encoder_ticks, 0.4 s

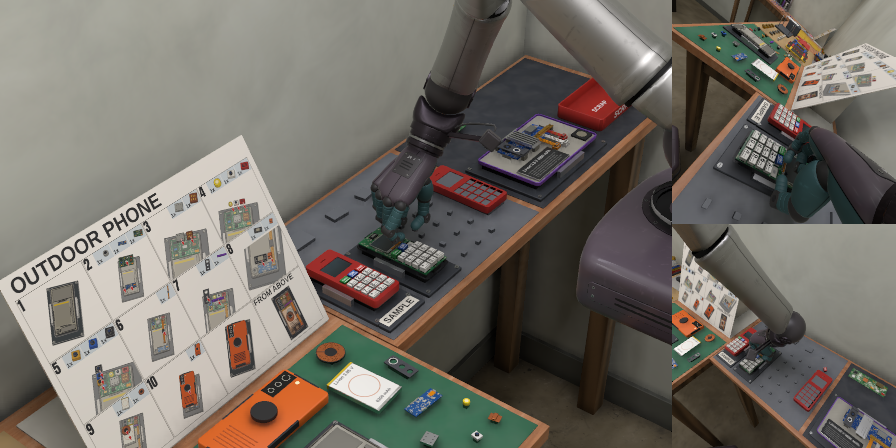R joints -7 56 -22 100 -108 -59 31, 487 43 42, 0 0 -100, 8 100 0, 9, tips 18 30 106, 18 65 109, 6 43 74, -10 40 66, -21 39 60. Torso joints 757. Base. Camera -335 1189 1071, 52 -62 -58, -78 -63 -2
1963,2680,1800,3188,821,1374,2396,9,18,30,106,18,65,109,6,43,74,-10,40,66,-21,39,60,757,0,0,2048

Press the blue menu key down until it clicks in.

1966,2679,1812,3189,824,1359,2383,8,18,31,106,17,64,108,6,44,75,-10,40,65,-21,39,59,757,0,0,2048
